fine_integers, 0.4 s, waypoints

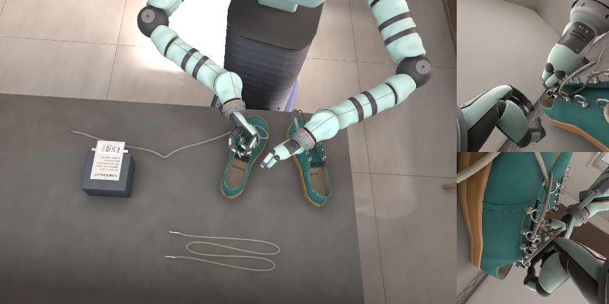R 640 25 104, 97 -6 -25, 7 100 4, 0, tips 13 32 90, 16 43 92, 6 38 53. L 639 104 82, 44 -41 -80, -69 42 -59, 7, tips 15 -26 90, 15 -54 92, 5 -36 62. Base. Camera 1020 50 1014, -39 -5 -92, -28 96 6
63953,2478,10437,907,18204,-177,0,1268,3193,9027,1583,4323,9213,569,3760,5320,63890,10351,8232,-13216,24714,-8760,657,1494,-2591,9037,1466,-5369,9193,550,-3646,6233,0,0,0

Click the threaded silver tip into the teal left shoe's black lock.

64010,2487,10420,911,18230,-202,0,1592,3939,8641,1769,3583,8763,566,3763,5313,63932,10379,8203,-13221,24714,-8761,698,1501,-2598,9037,1467,-5363,9186,549,-3653,6252,0,20,0
